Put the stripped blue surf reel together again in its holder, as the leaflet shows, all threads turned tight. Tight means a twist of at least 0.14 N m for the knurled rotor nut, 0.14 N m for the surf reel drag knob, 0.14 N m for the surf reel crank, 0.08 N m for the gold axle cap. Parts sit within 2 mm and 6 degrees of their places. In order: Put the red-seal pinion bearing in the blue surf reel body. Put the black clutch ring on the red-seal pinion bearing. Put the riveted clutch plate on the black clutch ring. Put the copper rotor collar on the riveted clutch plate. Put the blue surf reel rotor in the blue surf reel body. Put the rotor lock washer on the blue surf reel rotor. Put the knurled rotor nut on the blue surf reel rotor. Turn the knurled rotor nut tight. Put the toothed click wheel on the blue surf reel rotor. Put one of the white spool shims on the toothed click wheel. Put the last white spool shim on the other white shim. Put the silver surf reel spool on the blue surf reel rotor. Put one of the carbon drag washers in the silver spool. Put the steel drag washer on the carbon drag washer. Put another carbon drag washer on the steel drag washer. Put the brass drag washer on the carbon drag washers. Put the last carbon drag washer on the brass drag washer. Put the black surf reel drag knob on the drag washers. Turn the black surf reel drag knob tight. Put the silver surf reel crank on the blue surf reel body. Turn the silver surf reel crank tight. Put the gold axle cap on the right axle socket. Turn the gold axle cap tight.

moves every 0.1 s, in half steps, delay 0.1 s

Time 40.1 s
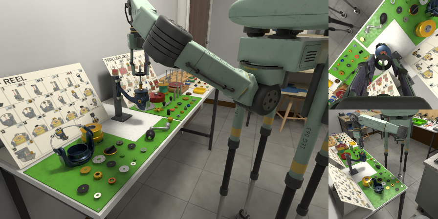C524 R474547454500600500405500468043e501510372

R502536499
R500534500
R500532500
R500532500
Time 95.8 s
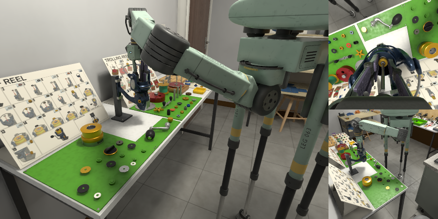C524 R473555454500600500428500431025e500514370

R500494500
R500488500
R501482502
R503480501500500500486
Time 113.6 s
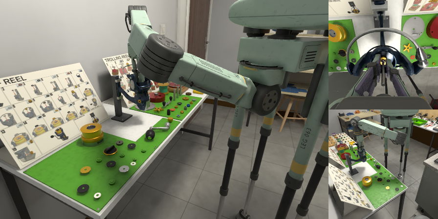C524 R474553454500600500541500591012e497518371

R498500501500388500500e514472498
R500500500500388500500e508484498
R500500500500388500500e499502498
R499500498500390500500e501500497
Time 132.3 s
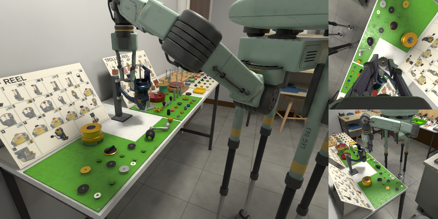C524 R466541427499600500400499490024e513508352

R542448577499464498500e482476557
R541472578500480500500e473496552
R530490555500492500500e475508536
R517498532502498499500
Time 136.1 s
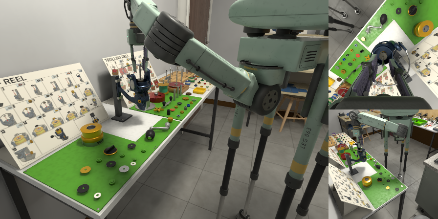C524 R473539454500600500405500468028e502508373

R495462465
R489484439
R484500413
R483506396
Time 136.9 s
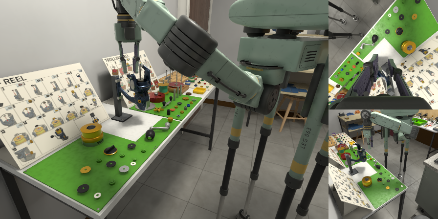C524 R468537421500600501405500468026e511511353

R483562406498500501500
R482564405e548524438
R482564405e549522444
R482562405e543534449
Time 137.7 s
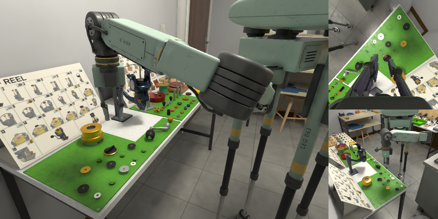C524 R460564381500600500405500468026e529524328

R482564405
R482564405
R483564406
R486566412
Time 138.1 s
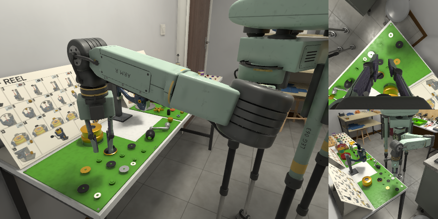C524 R456578360500600500405500468026e535533321

R492568426
R499566445
R503552468
R502530486
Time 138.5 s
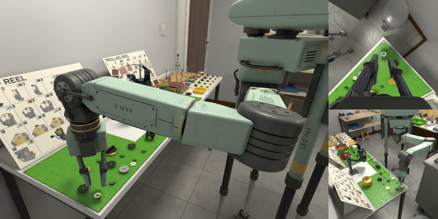C524 R455593345500600500405500468026e540541318

R502514495
R503506497
hold
R500502500
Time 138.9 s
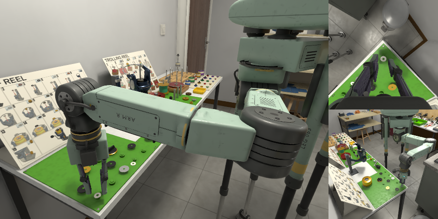C524 R455596344500600500405500468026e541543317

hold
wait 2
R498510501
R498522501
R498526501
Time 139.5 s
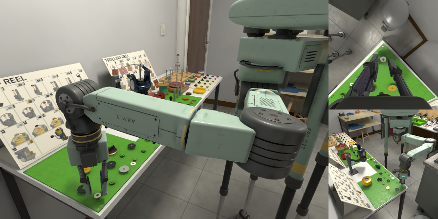C524 R455597344500600500405500468026e541543317

R500522500
R500512500
hold
hold
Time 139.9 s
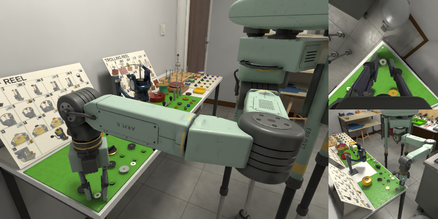C524 R455601344500600500405500468026e541546317

R500500500500500500486
hold
hold
hold
hold
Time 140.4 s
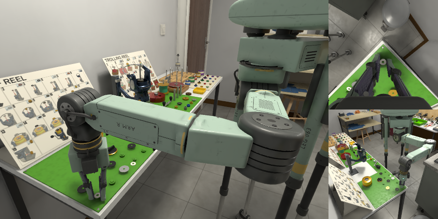C524 R455601344500600500405500468016e541546317

hold
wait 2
R500488500
R500472500
R501450502
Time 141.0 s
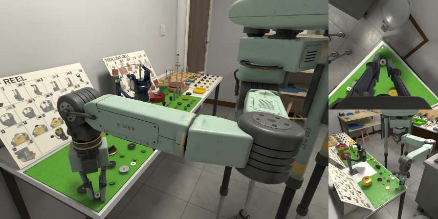C524 R455601344500600500405500468016e541545317

R502432510
R508428536
R513432562
R516436578
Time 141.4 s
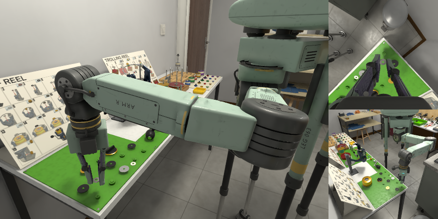C524 R456588347500600500405500468016e540538318

R518438586
R518438591
R518438591
R520438590
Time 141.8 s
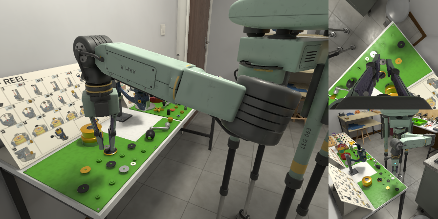C524 R460574366499600499405499468016e537530321

R520440590
R520438590
R517438589
R518438591
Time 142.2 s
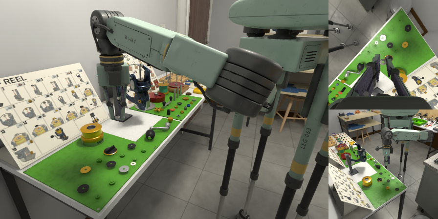C524 R464560385500600500405499468016e531521328

R520438590
R520436592
R518438591
R519440593e464464561
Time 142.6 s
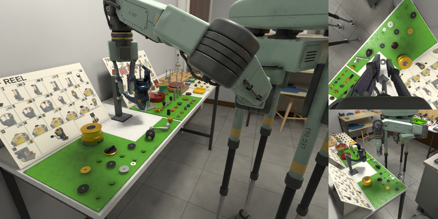C524 R468547405500600500405500468016e524511339

R519446593e451488560
R521456598e451488567
R521466603e460480571
R520480596e457494568
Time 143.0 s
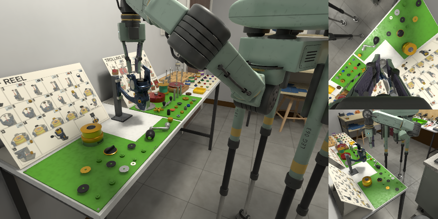C524 R472535425500600500405500468016e515506352

R517492580e461506558
R511498557e475504540
R505500531
R502500514
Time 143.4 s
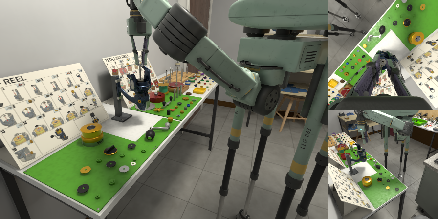C524 R476532443500600499405500468016e507504365

R502500508
hold
R501500502
hold
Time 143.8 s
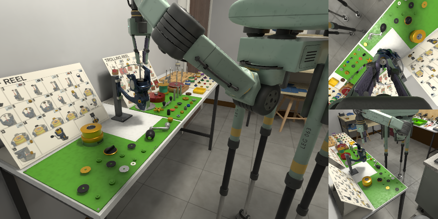C524 R477532445500600500405500468016e507504367

hold
hold
R494502511
R489504525
R487506539
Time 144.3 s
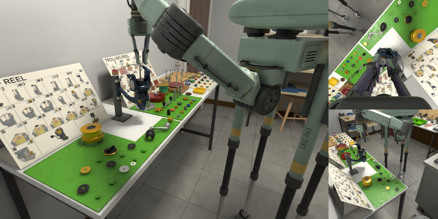C524 R476532447500600500405500468016e507504368

R485510544
R489516534
R495526513
R498538501
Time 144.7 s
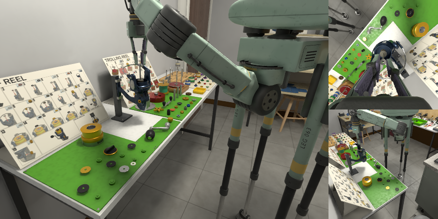C524 R474535455500600500405500468016e503504375

R500550500
R500560500
R500558500
R500544500
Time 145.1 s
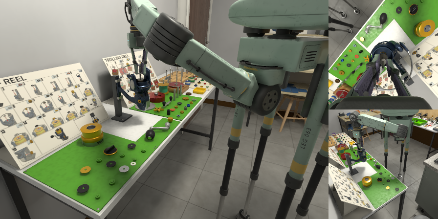C524 R473546455500600500405500468016e502508372

R500524500
R500510500
hold
hold
R500502500500500500510
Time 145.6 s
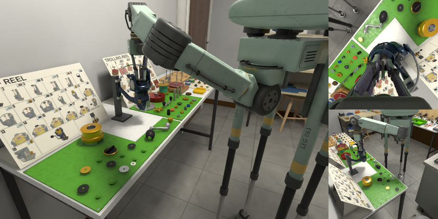C524 R473551455500600500405500468016e501511371

R500502500500500500507
hold
hold
R500494500
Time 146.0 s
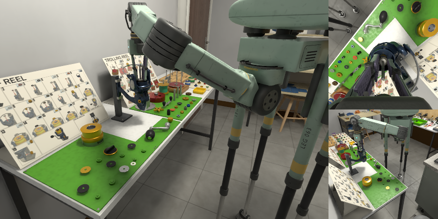C524 R473551454500600500405500468023e501511371

R500482500
R500460500
R500434500
R501426497500500500477
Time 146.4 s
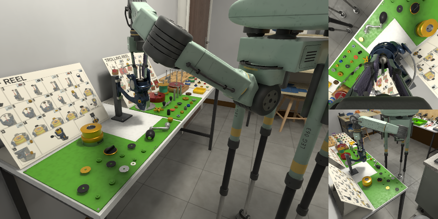C524 R473546454500600500405500468023e502509372

R499434494500502500500
R499454474500508500500
R498478448500514500500
R498496419500520500500
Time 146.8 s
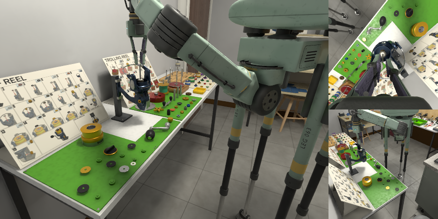C524 R473533452500600500404500471009e504504373

R498506400500526500500
R498520391499530498500
R501540396499530498500
R499560402498528501500e536544415
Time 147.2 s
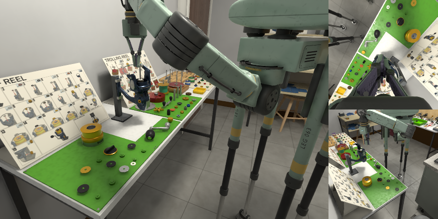C524 R473534432500600501401500488000e508510357

R501572411498524501500e544536423
R502578418499524498500e551528428
R500582419499524498500e552534432
R499582417500524500500e553536438
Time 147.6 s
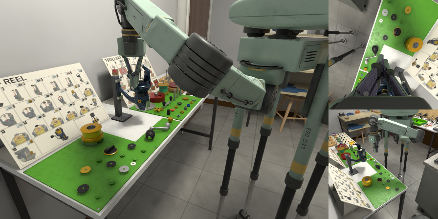C524 R473549412500600501400500508000e517519340

R501582416500524500500e560528444
R502580418498522501500e555536448
R502580420498522501500e554534455
R500584419500524500500e559526460
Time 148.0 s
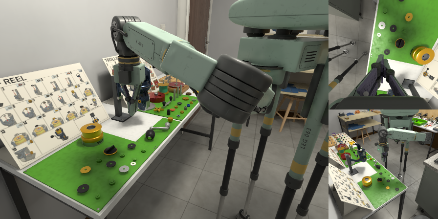C524 R473566394500600500403500526000e529526327

R501582420500524500500e552534465
R499582430500520500500
R495580447500512500500
R494566468498506501500
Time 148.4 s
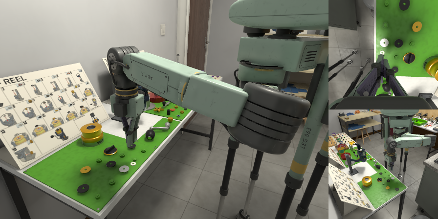C524 R473585377500600501409500542000e541535318

R495542485
R497524495
R498512496500500500500
R499506498
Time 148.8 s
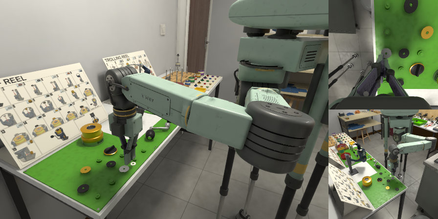C524 R472595373500600500410500544000e543541316

hold
hold
hold
R505504511
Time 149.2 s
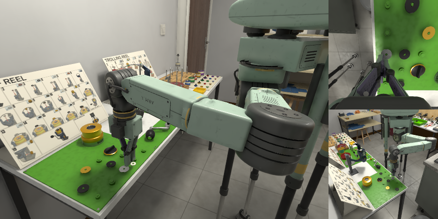C524 R472596372500600500410500544000e543541316

R509508520
R513518527
R513524527
R508528518
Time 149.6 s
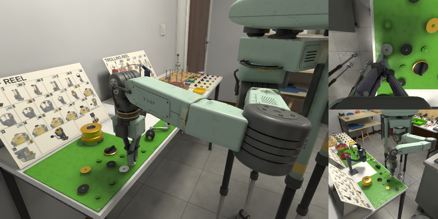C524 R474599377500600500410500544000e542542317

R504526505
R505522497
R510512493
R516510488
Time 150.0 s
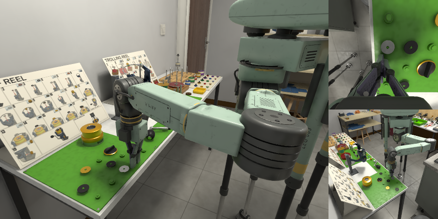C524 R475603378499600500410499544000e541544317

R520510486
R522510485
R519510489
R512510492
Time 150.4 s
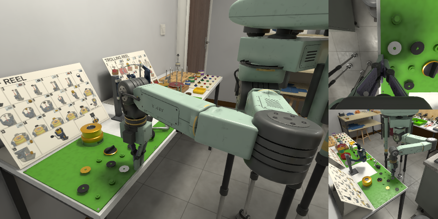C524 R478603376499600500410499544000e546544315

hold
R503502497
R504494498
R502484499
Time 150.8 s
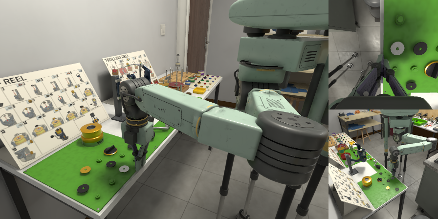C524 R479603375500600500410499544000e547544314

R500476500
R500484500
R500494500
hold
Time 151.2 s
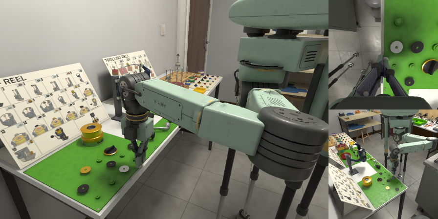C524 R480600375500600500410500544000e547542315

hold
R500498500503500507522
R500496500506500513500
R502496499507500515500
R502496499506500513500
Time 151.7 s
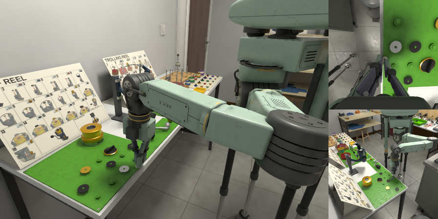C524 R480599375494600503410493544007e550543314

R500496500504500509500
R500498500503500505500
hold
hold
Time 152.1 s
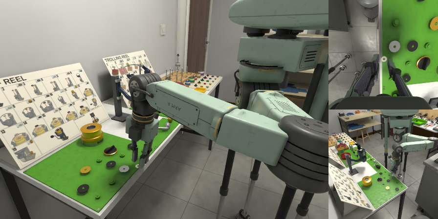C524 R480598375488599506411487544022e555545312

hold
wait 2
R498510501
R495518503
R495524503
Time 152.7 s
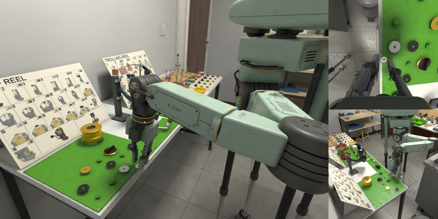C524 R480600375488599506411487544022e555546312

R498526501
R500526500
R500520500501500502500
R502518499502500499492
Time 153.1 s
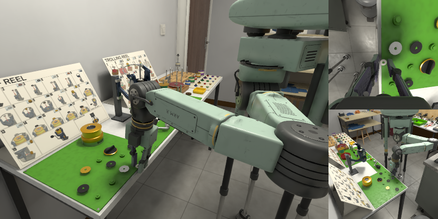C524 R479604375487599506411486544022e554548312

hold
hold
hold
hold
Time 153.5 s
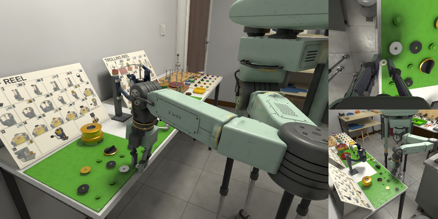C524 R479604375486599507411484544021e555549312

hold
hold
R500518500498500496504
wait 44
R500510500
R500500500
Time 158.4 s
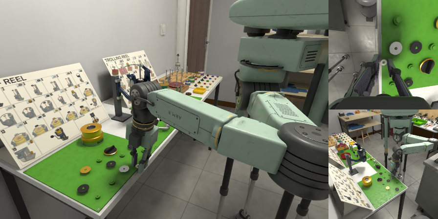C524 R479604375486599507411484544021e555549312

R500490500
R500482500
R500486500
hold
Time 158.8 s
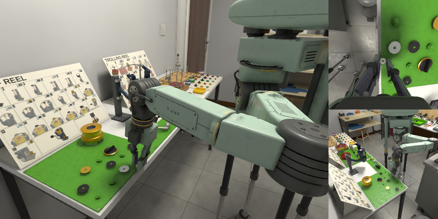C524 R479601375487599506411486544015e555547312

hold
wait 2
R502496499500500500507
R502490499
R502490499
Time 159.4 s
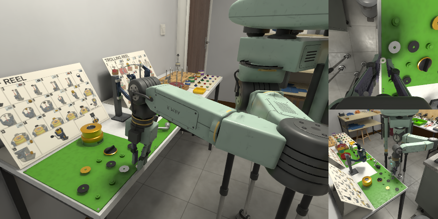C524 R479600375488599506411486544019e555546312

R502494499
R501496497
R499496498
R500498500
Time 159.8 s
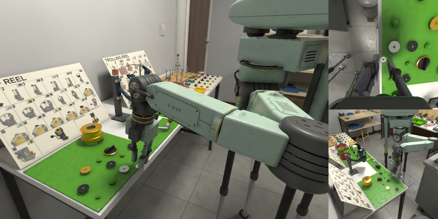C524 R479599375487599506411486544022e555546312

hold
hold
R500500500
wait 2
R500510500
R498520501
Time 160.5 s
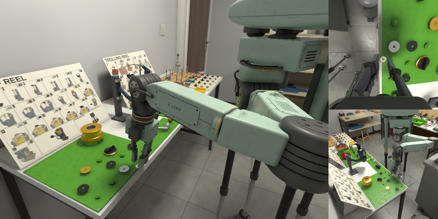C524 R479599375487599506411486544022e555545312

R498526501
R498528501
R500526500e498518501
R500520500e498516501
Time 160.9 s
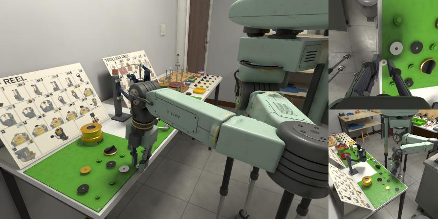C524 R479604375487599506411486544022e555548312

R502522499499500498492
hold
hold
hold
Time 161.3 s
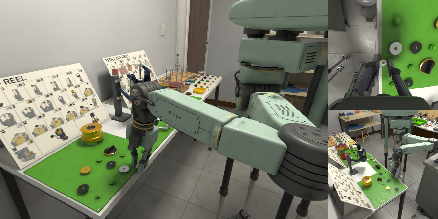C524 R479604375485599507411484544017e556549312

hold
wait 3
R504512498
R502502499
R502490499
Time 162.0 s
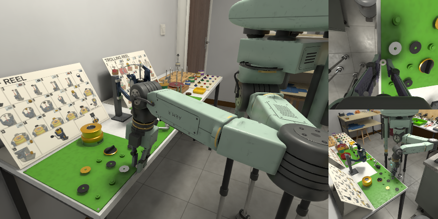C524 R479604375486599507411484544016e555549312

R502482499
R500484500
hold
hold
